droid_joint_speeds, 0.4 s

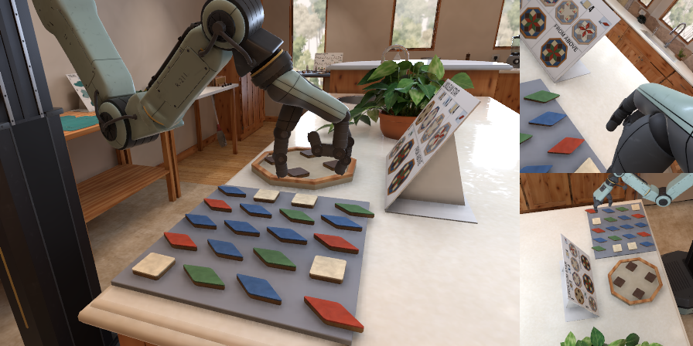R joints 25 29 99 22 -97 -30, 668 -176 1099, 0 1 -100, 97 23 0, 54, tips 20 3 149, 20 101 148, 8 53 89, -13 48 80. Torso joints 772. Base. Camera 692 -722 1297, -20 91 -36, 98 20 -3

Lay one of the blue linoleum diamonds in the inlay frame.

[0.37, -0.07, -0.42, 0.36, 0.09, -0.87, 0.72, 0.003, 0.034, -0.042, 0.005, -0.021, -0.034, 0.000, 0.000, 0.000, 0.000, 0.000, 0.000, 0.000, 0.000, 0.000, 0.000]
